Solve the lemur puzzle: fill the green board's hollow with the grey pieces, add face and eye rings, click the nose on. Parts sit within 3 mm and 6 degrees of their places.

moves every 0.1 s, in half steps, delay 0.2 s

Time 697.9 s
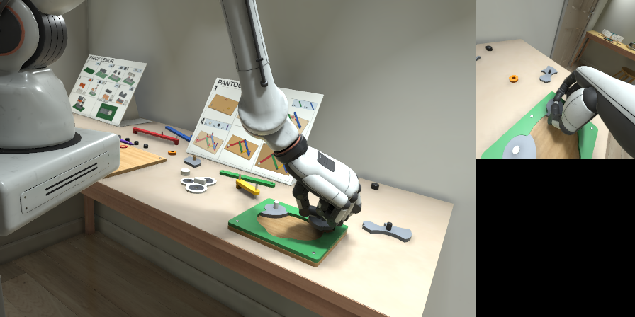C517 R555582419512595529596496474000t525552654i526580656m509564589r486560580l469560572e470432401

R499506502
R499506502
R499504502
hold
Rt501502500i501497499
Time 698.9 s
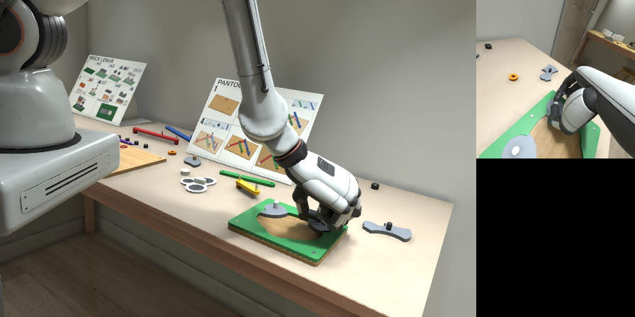C517 R556584420512595529596496474001t525550654i526582656m509564589r486560580l469560572e472433401

Rt500497500i499504500m500499503r500499502l500499502
Rt500498501m500498509r500499505l501497504
Ri499502501m500497511r500499505l501497508
Rt500499501i500501501m500499510r500498509l501499504
Ri500501500m500500503l500500502
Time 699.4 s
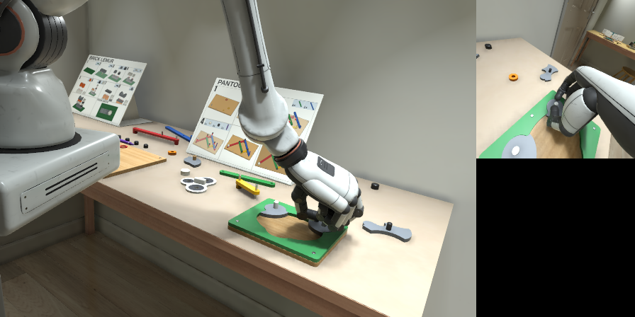C517 R556584420512595529596496473005t524547654i525586656m509561597r486559584l469557577e472433401

Rm499500503r500499507l500500502
Rm499500503r500500503
Rr500500502l500500502
Rm500501503l501500502
R497496500m500501502l501500502
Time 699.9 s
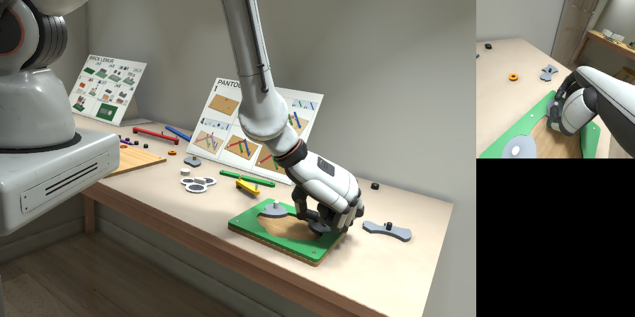C517 R556584420512595529596496473007t524546655i525588656m509561604r486557593l469557581e472433401

R498488499l501500502
R496470505l500499502
R489446514500500497500
R473436535501500496500t500497500i499503500
R453448560
R440466580500498500500t500497500
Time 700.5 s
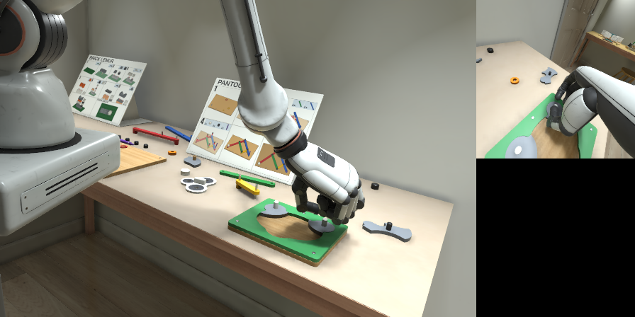C517 R554576422514595530596494473007t524546655i525588656m509562605r486557594l469556584e464427402

R432480589502498501500
R430490590
R428496588502498501500
R429498587
R428498591
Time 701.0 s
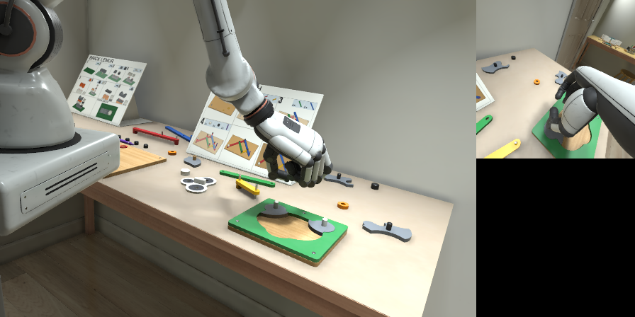C517 R536569446514594530596494474012t524543655i525590657m509562606r486557594l469556584e451421412

R430500590
R430500590
R428500588
R429500587502500501500
R432500586502502501500
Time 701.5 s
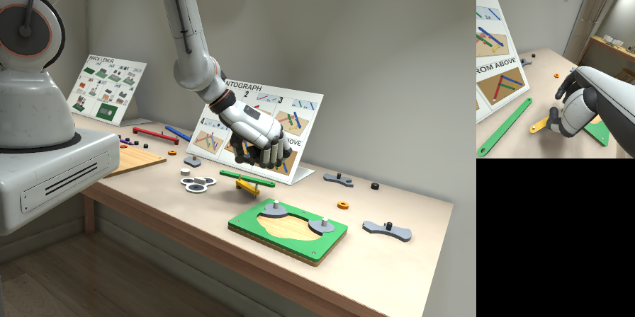C517 R518569467514594531596494474012t524543655i525591657m509562606r486557594l469556584e442420423

R431500588502502501500
R431500588502504501500
R431498588503506500500
R428502588503506500500
R429506587502508501500
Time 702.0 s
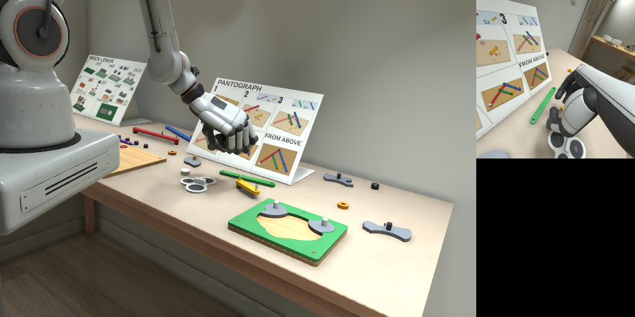C517 R499569491516594531595494470012t524543655i525591657m509562606r486557594l469556584e432423436

R433512585502508501500
R433520585502504501500
R443530570502502504500
R455540554
R474540533500498503500
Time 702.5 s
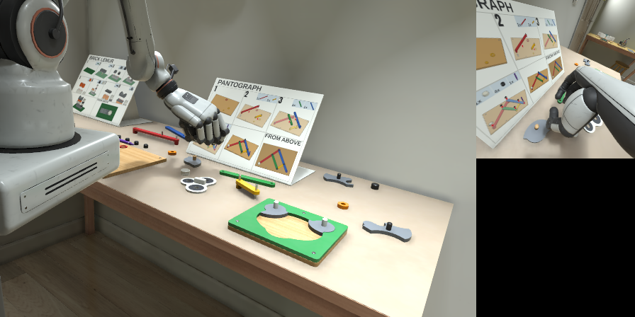C517 R479573516518594530593494463012t524543655i525591657m509562606r486557594l469556584e424431451

R490528513
R499512502500498503500
R501504496
hold
R501498498
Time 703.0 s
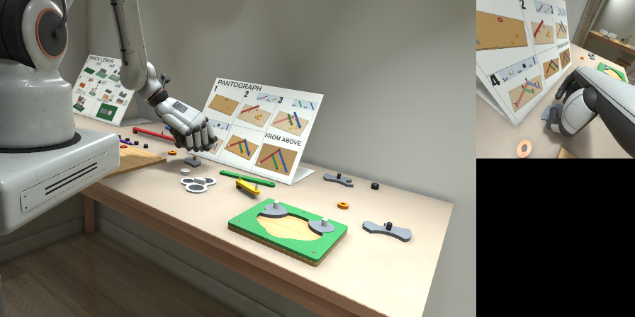C517 R475580521516594530593495464012t524543655i525591657m509562606r486557594l469556584e423436457

hold
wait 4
R502498497
hold
hold
hold
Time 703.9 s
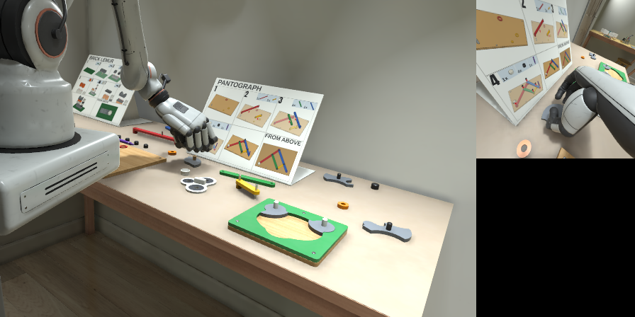C517 R475580520516594530593495464012t524543655i525591657m509562606r486557594l469556584e423435457

R500504497
R497510498500502500500
R497516498
R500520497t500503500i500497500
R501522498t500504499i500498499m500500499l501500500
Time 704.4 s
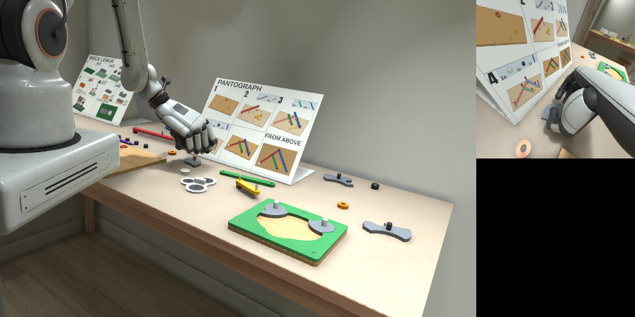C517 R475583520516594530593495463012t524543655i525590657m509562606r486557594l469556584e423437458

R501516498t501505498i501496498m500500496r500500497l501500498
R500508497t500499500i500499500m500500501r499500500l501500500
R500504497t500501500i500498500m500500501r500500499l500500499
R500502500t500502499i500497499m500500497r500501497l500501497
Rt500500501i500499500m500500501r500500501l500500501
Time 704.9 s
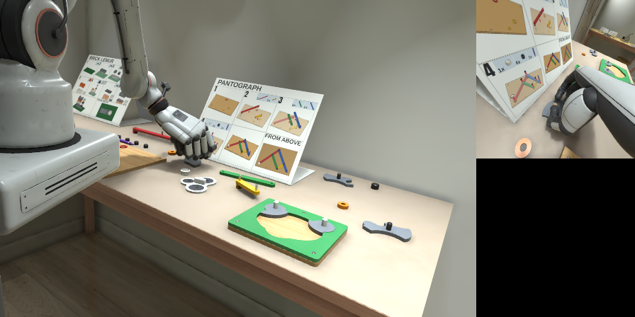C517 R475586520516594530593495463007t525546654i525588656m509561605r486557593l470556583e424440461

Rt500500501i500499500m500500502r500500502
Rt500501501i500499501r500500503
R500498497t500504500i501496501
Rt500505500
Ri500495500
